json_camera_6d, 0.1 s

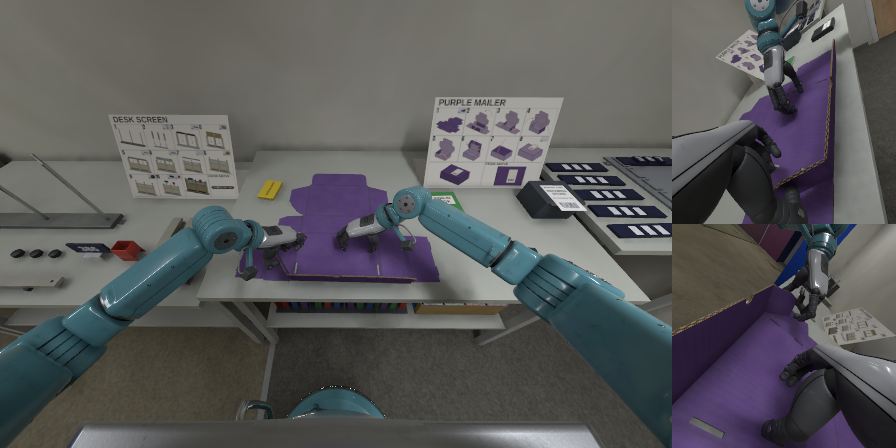R 64 71 650, 0 64 77, -98 -15 12, 58, tips 11 11 124, 21 84 125, 4 85 125. L -129 89 596, 0 64 77, -73 52 -44, 29, tips 16 -16 107, 16 -78 108, 6 -44 74. Base. Head 0 50. Camera 559, 0 -64 -76
{"right": {"position": [0.064, 0.071, 0.650], "rotation": [-0.188, 0.758, -0.624, -0.982, -0.148, 0.117], "gripper": 0.058, "thumb": [0.011, 0.011, 0.124], "index": [0.021, 0.084, 0.125], "middle": [0.004, 0.085, 0.125]}, "left": {"position": [-0.129, 0.089, 0.596], "rotation": [0.684, 0.561, -0.466, -0.729, 0.523, -0.441], "gripper": 0.029, "thumb": [0.016, -0.016, 0.107], "index": [0.016, -0.078, 0.108], "middle": [0.006, -0.044, 0.074]}, "base": [0.000, 0.000, 0.000], "head": [0.001, 0.872]}

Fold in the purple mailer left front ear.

{"right": {"position": [0.067, 0.084, 0.661], "rotation": [-0.179, 0.750, -0.636, -0.984, -0.137, 0.114], "gripper": 0.056, "thumb": [0.011, 0.013, 0.125], "index": [0.021, 0.084, 0.125], "middle": [0.006, 0.086, 0.127]}, "left": {"position": [-0.097, 0.077, 0.596], "rotation": [0.632, 0.596, -0.496, -0.775, 0.483, -0.407], "gripper": 0.029, "thumb": [0.016, -0.016, 0.106], "index": [0.016, -0.078, 0.108], "middle": [0.005, -0.043, 0.074]}, "base": [0.000, 0.000, 0.000], "head": [0.004, 0.873]}
